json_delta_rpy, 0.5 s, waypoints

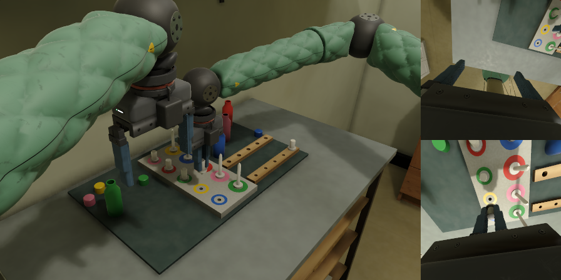R 733 -3 105, 0 0 -100, -1 -100 0, 14. L 596 241 301, 0 0 -100, 0 -100 0, 110. Base. Camera 235 523 610, 57 -64 -51, -74 -67 1

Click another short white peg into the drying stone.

{"right": {"position": {"x": 0.7, "y": 1.2, "z": -29.1}, "rotation": {"roll": 0.2, "pitch": -0.4, "yaw": 0.4}, "grip": 0.00}, "left": {"position": {"x": -0.1, "y": -0.5, "z": 0.3}, "rotation": {"roll": 0.1, "pitch": -0.1, "yaw": 0.0}}, "base": {"forward": 0.1, "left": 0.2, "turn_left": 0.1}}
